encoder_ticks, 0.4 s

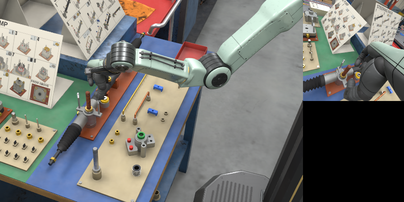R joints -35 39 79 -37 -102 76, 702 284 1111, 14 11 -98, 63 -78 0, 26, tips 22 24 129, 22 86 130, 8 52 90, -13 49 79. Torso joints 786. Camera 276 1249 2034, 16 -72 -68, -96 -26 5
1655,2490,2947,1624,891,2913,26,22,24,129,22,86,130,8,52,90,-13,49,79,786

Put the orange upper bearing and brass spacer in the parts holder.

1694,2500,2827,1634,979,3014,23,23,27,129,22,86,130,8,52,90,-13,48,79,786
